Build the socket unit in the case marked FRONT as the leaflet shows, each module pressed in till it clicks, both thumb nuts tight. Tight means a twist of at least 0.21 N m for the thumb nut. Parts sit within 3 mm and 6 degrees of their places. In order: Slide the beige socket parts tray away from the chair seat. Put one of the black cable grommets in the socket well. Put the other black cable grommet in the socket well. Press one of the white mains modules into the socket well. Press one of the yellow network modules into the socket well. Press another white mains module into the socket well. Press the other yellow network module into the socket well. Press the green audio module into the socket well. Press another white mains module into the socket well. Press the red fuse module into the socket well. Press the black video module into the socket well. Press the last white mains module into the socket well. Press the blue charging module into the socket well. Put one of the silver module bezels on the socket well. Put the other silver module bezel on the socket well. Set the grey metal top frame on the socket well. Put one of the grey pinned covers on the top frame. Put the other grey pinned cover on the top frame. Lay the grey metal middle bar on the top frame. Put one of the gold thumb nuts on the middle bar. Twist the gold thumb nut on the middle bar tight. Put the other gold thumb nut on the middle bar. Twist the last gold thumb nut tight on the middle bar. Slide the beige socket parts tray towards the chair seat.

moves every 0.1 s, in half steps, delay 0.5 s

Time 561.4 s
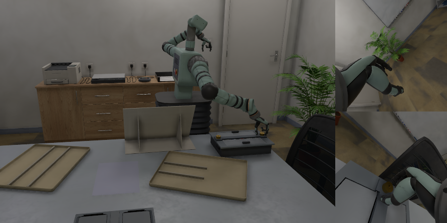C518 R642662639499600499600501493024t513514604i512565606m505536562e557588614 L587562867500600500401500489034t512493605i512428605m505463562e502555873

R506496500t499505500
R504496502t500505500i501494500
Rt500504500i501500500
Rt500504500i500501500
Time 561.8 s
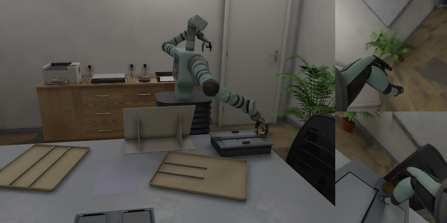C518 R642661639500600500600500502023t514515604i512564606m505537562e558585613 L587562867500600500401500489034t512493605i512428605m505463562e502555873

R498498501500506500500t500505500
R498498501500536500500t500502499i500496499
R500496500500570500500t501505499i501492499m500500498
R502496499499588498500t501506498i501491498m500500497
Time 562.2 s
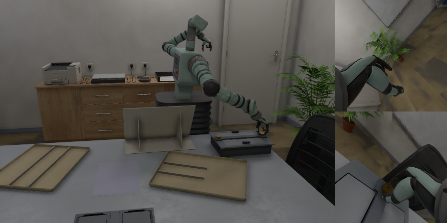C518 R643661639500600500600500502016t513519605i513558605m505537562e558585613 L587562867500600500401500489034t512493605i512428605m505463562e502555873

R502496499497590500500t501507498
R500498500497590500500t501508498i501492498m500500497e529582549
R501498502497592500500t502510498m500500497
R500496500498592501500
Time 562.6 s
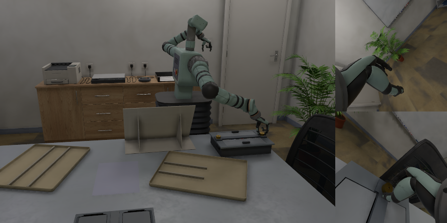C518 R642661639499600500599501483014t512521604i513559605m505537562e557589614 L587562867500600500401500489034t512493605i512428605m505463562e502555873

R500496500498584501500m500500497
R503496500497550500500
R503496500497518500500
Rt504511497i501492498m500500498
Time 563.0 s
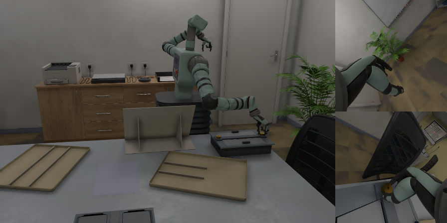C518 R642661639500600501566501425012t512521604i513556605m505537559e559607622 L587562867500600500401500489034t512493605i512428605m505463562e502555873

hold
Rt503508498i500494499
Rt501503500i500498500m500500501
Rt500499500i500501500
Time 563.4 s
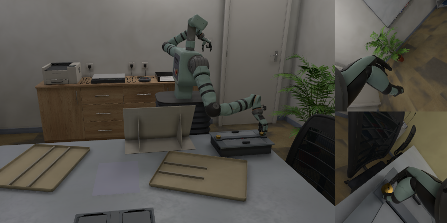C518 R643661639500600501524501403012t510522604i513556605m506537555e566622636 L587562868500600500401500489034t512493605i512428605m505463562e502555873

Rt500499500
R499496498t500498500i500502500
R499496498t500498500i500503500
Rt501495500i500505500m500500501
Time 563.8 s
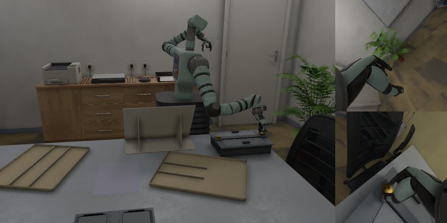C518 R642661639500600500523500403012t511522604i513556605m506537554e567623637 L587562867500600500401500489034t512493605i512428605m505463562e502555873

Rm500500504
Rt502497500i500503500m500500505
Ri500502500m500500505
Rm500500504
hold
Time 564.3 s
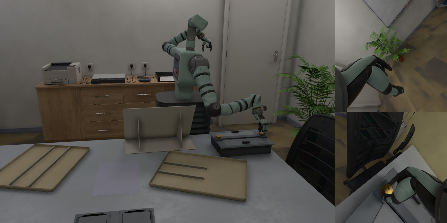C518 R643661639500600500523500403016t510519604i513558605m506537555e567623637 L587562867500600500401500489034t512493605i512428605m505463562e502555873

R499498498500494500500
R499498498500464500500
R499498498500430500500
R499498498502412499500e462410419
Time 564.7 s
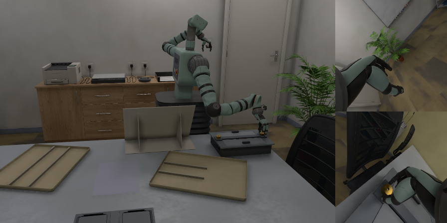C518 R643661639500600500523500403021t512515604i513562605m506537560e567623637 L587562867500600500401500489034t512493605i512428605m505463562e502555873

R497496500502410499500
R497496500503410500500
R499496498503408500500
R500498500502408499500
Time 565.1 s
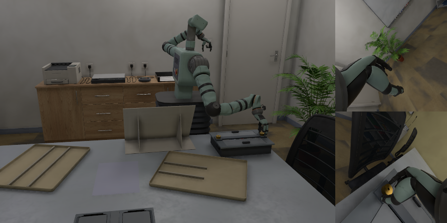C518 R643661639499600500534500406022t512515604i513563605m506536562e565620633 L588562868500600500401500489034t512493605i512428605m505463562e502555873

R498496501502416499500
R499496498502448499500
R500496497
hold
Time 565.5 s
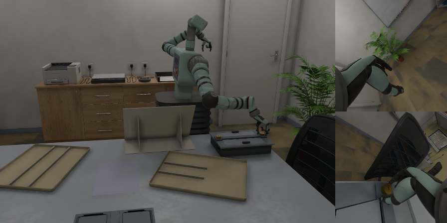C518 R643661639499600499585500447022t512515604i513563605m506537562e558601619 L587562867500600500401500489034t512493605i512428605m505463562e502555873

hold
R500496500t501503500i500498500
Rt501505500i500496500
hold
